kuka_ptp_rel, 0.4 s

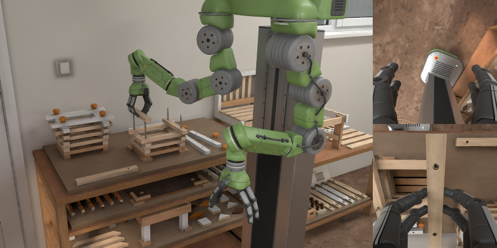R joints 63 -20 75 61 109 161 45, 256 -546 239, 0 1 -100, 100 1 0, 22, tips 19 -17 146, 18 21 146, -18 19 146, -18 -19 146. L joints -2 -38 22 124 128 137 -119, 264 190 110, 0 0 -100, 34 -94 0, 126, tips 18 74 147, 18 -74 147, -18 -74 147, -18 74 147. Torso joints 802. Base. Camera 945 1017 770, -49 -81 -33, -86 52 1

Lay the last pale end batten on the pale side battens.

R: PTP_REL {A1 0.06, A2 0.98, A3 -3.97, A4 2.47, A5 1.64, A6 -1.78, A7 1.58}
R: GRIP(6.8)
